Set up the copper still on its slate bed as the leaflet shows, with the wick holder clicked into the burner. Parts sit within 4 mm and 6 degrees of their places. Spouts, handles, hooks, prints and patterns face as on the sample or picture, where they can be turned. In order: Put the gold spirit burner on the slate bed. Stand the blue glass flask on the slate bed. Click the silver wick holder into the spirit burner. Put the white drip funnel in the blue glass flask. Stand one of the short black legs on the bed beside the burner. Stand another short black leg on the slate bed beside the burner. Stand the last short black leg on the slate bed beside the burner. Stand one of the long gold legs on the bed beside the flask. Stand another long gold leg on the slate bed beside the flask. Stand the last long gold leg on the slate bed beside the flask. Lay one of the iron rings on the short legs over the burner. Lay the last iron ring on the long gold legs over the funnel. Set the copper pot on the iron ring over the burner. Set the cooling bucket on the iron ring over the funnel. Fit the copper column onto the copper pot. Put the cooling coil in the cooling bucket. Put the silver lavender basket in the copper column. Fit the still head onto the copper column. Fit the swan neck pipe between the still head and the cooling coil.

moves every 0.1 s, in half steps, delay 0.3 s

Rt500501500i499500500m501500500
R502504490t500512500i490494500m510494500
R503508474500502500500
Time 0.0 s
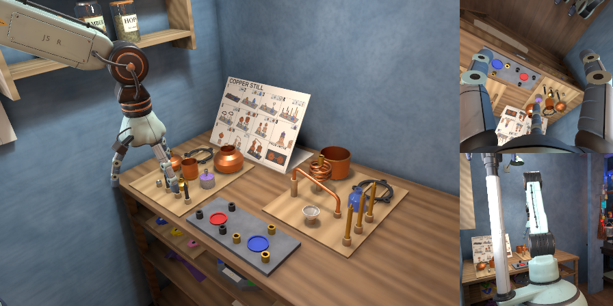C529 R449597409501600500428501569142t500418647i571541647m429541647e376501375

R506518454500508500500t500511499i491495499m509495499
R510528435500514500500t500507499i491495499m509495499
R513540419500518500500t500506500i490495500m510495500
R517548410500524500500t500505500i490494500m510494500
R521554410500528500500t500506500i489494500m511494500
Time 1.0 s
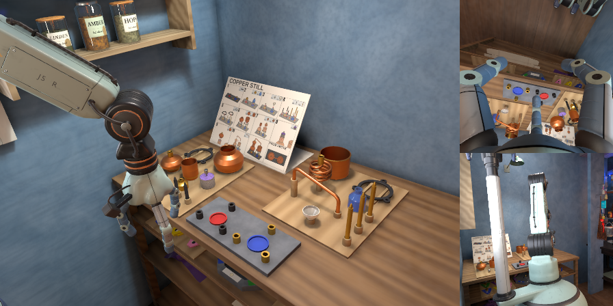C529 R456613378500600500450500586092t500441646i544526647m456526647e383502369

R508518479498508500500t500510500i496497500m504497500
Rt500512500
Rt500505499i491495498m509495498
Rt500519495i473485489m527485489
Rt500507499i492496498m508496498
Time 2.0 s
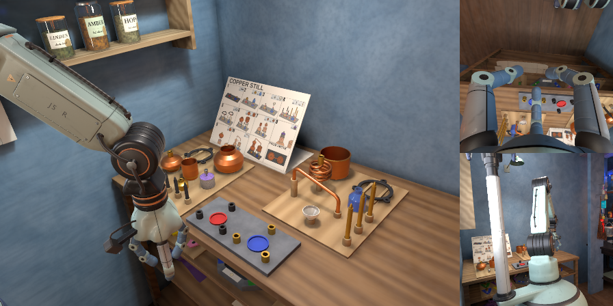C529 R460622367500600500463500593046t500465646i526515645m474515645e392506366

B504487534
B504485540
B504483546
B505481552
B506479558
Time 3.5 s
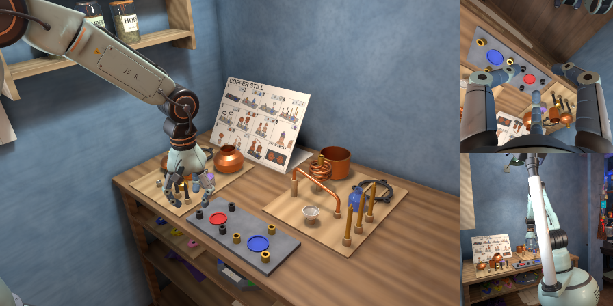C529 R467622421500600500417500555059t500462646i532518646m468518646e411506380

B510469585
B509470583
B510470583
B509471579
B509471579
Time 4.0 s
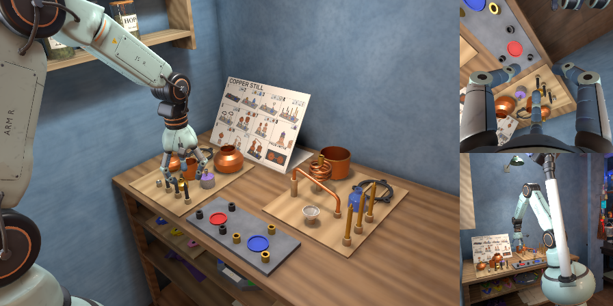C529 R458622449500600500404500527059t500462646i532518646m468518646e418506392

B509473574
R500500500 B508474572
B507475567
B507477562
B507479558
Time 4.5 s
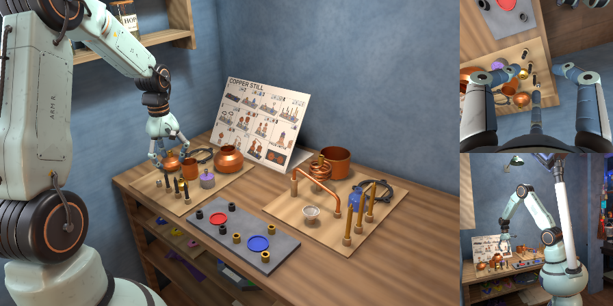C529 R442622471500600500400500497059t500462646i532518646m468518646e420506405

B506481552
B505482547
B504485541
B503487535
B502490528
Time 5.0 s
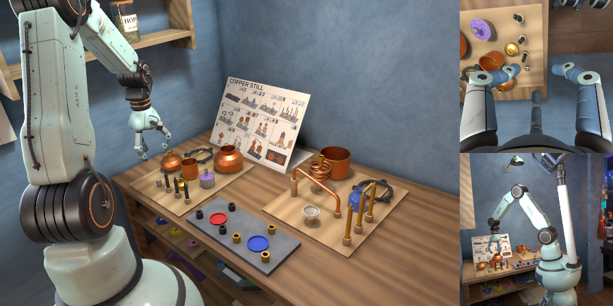C529 R426622484500600500403500475059t500462646i532518646m468518646e419506415

B502492521
B501495514
B501497508
hold
hold
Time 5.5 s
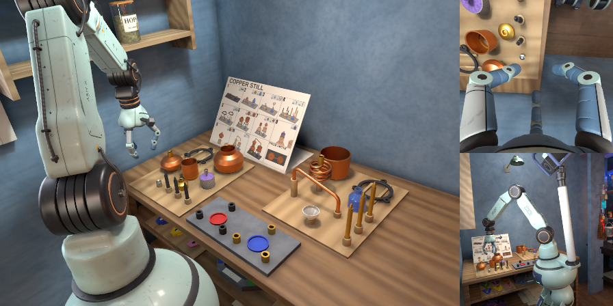C529 R417622489500600500406500465059t500462646i532518646m468518646e417506420

hold
R515494505500502500500
R533492510500504500500
R554508518500510500500
R569530523500518500500
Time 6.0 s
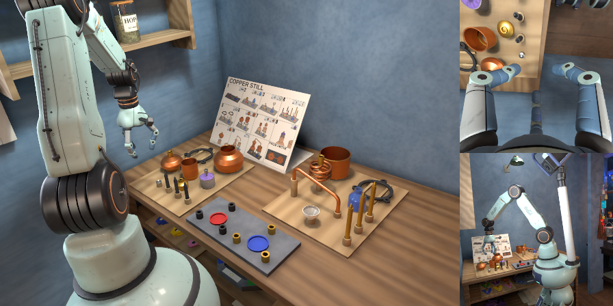C529 R417622489500600500407500464059t500462646i532518646m468518646e417506421

R579548525500524500500
R583558524500528500500
R570574517500530500500
R547584511500526498500
R528580505500520498500
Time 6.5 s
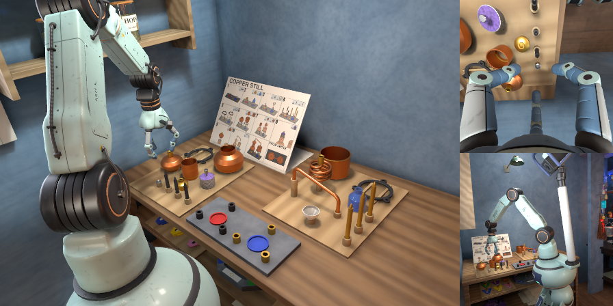C529 R434629495500600500402500479059t500462646i532518646m468518646e423510428

R512566502502512498500
R504548499
R502530500
R500516500500500500500
hold
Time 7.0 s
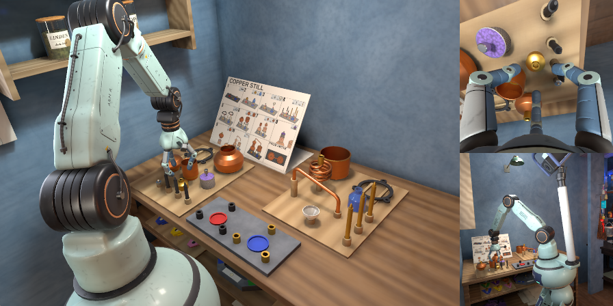C529 R443649497500600500400500497059t500462646i532518646m468518646e429521441

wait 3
R500502500
R500506500
R500510498
R502512498
R502512498
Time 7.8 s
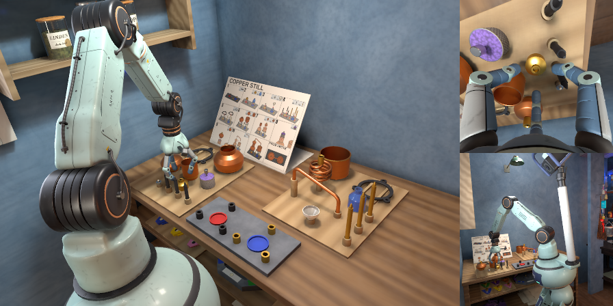C529 R443652497500600500400500497059t500462646i532518646m468518646e430523443

R500510500502500500500
R500510500
R500510498
R500510498
R500510500
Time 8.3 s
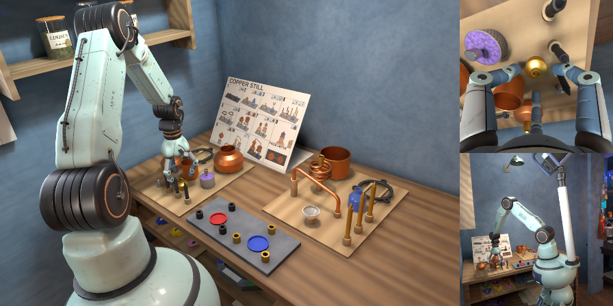C529 R443655497500600500400500497059t500462646i532518646m468518646e430524444

R500510500
R500510500
R500510500
R500510500
R500510500
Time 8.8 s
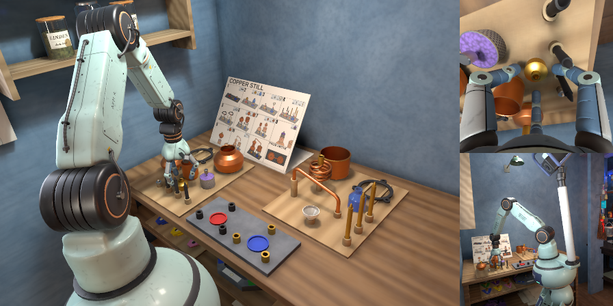C529 R444657497500600501400500497059t500462646i532518646m468518646e430526445

R500512500
R500512500
R500510500
R500510500
R500510500
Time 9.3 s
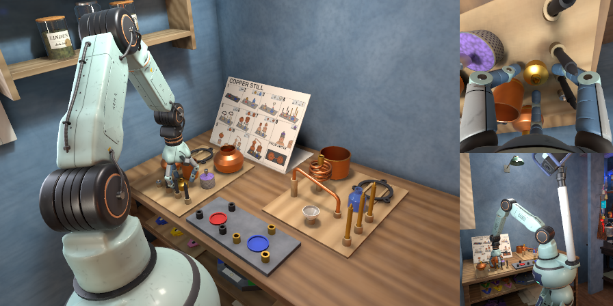C529 R444660497500600501400500497059t500462646i532518646m468518646e431528447

R500508500
R500504500
hold
hold
Rt500504500i496498500m504498500
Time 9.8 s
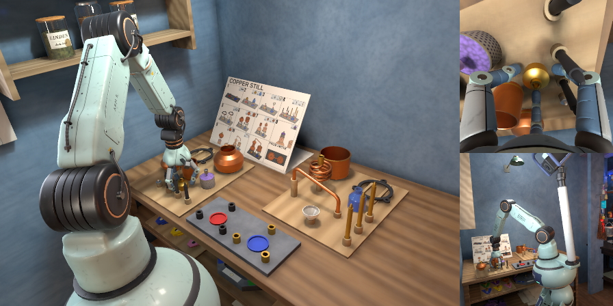C529 R444663497500600501400500497059t500462646i532518646m468518646e431529448

hold
Rt500504500
Rt500504500i496498500m504498500
Rt500504500i496498500m504498500
Rt500504500
Rt500504500i496498500m504498500
Rt500499500i497498500
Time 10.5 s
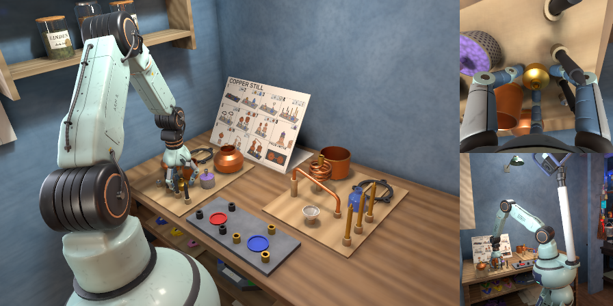C529 R444663497500600501400500497049t500467646i528516646m472516646e431529448

Rt500501500i499499500m501499500
Rt500505499i495497498m506496498
Rt500510497i490494496m510494496
Rt500512496i487493494m513492494
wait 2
R500482500
R500460500500502500500
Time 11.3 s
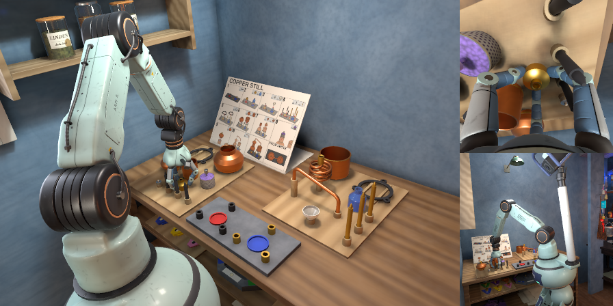C529 R444663497500600501400500497040t500471646i524514646m476514646e431529448

R500436500500508500500
R500418498500516500500
R502400498500524500500
R508398491498528500500
R522424470498532500500
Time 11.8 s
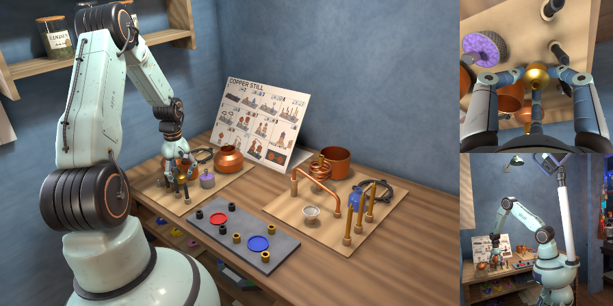C529 R444653497500600501400500501040t500471646i524514646m476514646e430525444

R538456448498536500500
R549488432498538500500
R553510424498538500500
R553522422498536500500
R553526422498536500500
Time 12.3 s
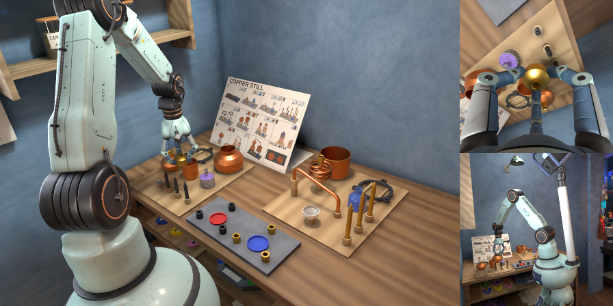C529 R450633488500600501405500530040t500471646i524514646m476514646e430511430

R558532419498538500500
R560536420498536500500
R557538423498530498500
R554542427498526498500
R546540437500520500500
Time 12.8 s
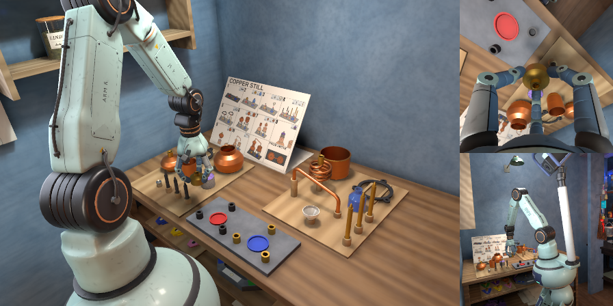C529 R465641467500600500421500561040t500471646i524514646m476514646e437508424

R535534454500514500500
R522530468
R512522482498502498500
R505512493i489493496
R500504498
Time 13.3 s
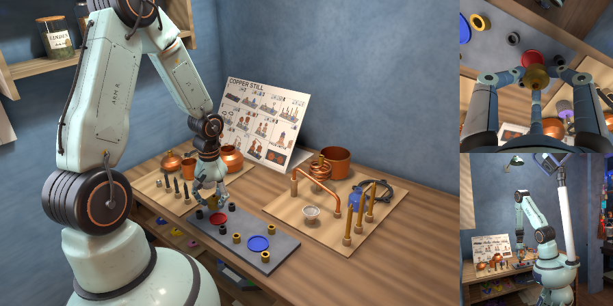C529 R477651451499600500435500576040t500471646i524514646m476514646e448510425

hold
hold
hold
R500514502
R498526502500500498500
R498528502
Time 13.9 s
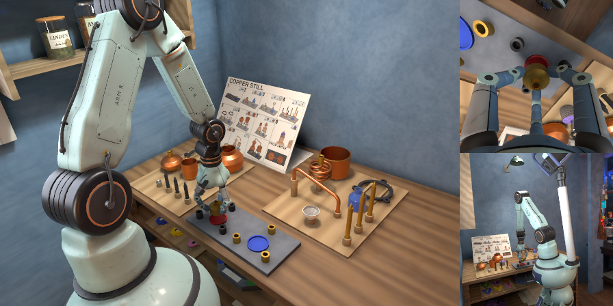C529 R478654449500600499435501576040t500471646i524514646m476514646e451512426

R498522500500500498500
R500512500
hold
hold
hold
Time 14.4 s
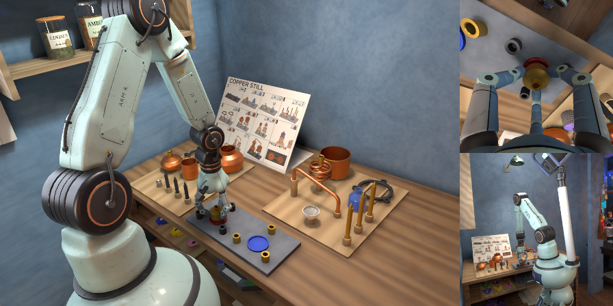C529 R478659449501600499435502576040t500471646i524514646m476514646e452516430

hold
R500502498
R498504498
R498506498
R500508498
R500508500
R500508500
